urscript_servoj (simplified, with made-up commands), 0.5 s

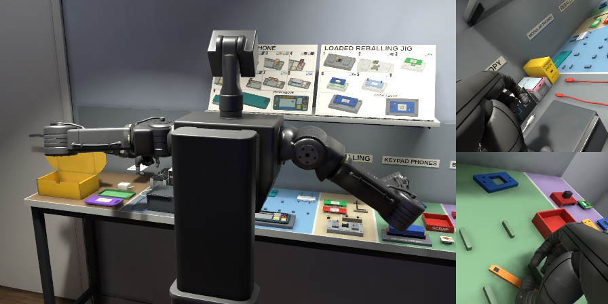R joints 9 56 -10 86 27 -61 72, 514 -528 23, 19 12 -97, 54 -84 0, 6, tips 15 26 90, 15 53 92, 5 36 63, -8 34 56, -18 33 50. L joints 93 108 -107 109 135 -42 -56, 385 418 172, 15 -30 -94, -81 51 -29, 39, tips 12 -4 96, 12 -74 97, 5 -36 62, -8 -33 55, -18 -33 49. Torso joints 770. Base. Camera -1007 -287 667, 93 26 -26, 27 -96 0
right: servoj([0.1487, 0.9690, -0.1690, 1.4965, 0.4651, -1.0590, 1.2625])
right: rq_move(236)
right: set_thumb([0.015, 0.026, 0.090])
right: set_index([0.015, 0.053, 0.092])
right: set_middle([0.005, 0.036, 0.063])
right: set_ring([-0.008, 0.034, 0.056])
right: set_little([-0.018, 0.033, 0.050])
left: servoj([1.6271, 1.8871, -1.8698, 1.9089, 2.3591, -0.7370, -0.9813])
left: rq_move(133)
left: set_thumb([0.012, -0.004, 0.096])
left: set_index([0.012, -0.074, 0.097])
left: set_middle([0.005, -0.036, 0.062])
left: set_ring([-0.008, -0.033, 0.055])
left: set_little([-0.018, -0.033, 0.049])
set_torso([0.770])
set_base([0.000, 0.000, 0.0000])

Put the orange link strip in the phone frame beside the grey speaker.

right: servoj([0.1666, 0.9181, -0.1973, 1.4445, 0.4163, -1.0209, 1.2665])
right: set_middle([0.005, 0.037, 0.063])
right: set_ring([-0.009, 0.034, 0.056])
right: set_little([-0.018, 0.032, 0.050])
left: rq_move(131)
left: set_thumb([0.013, -0.004, 0.096])
left: set_index([0.013, -0.075, 0.097])
left: set_ring([-0.008, -0.034, 0.055])
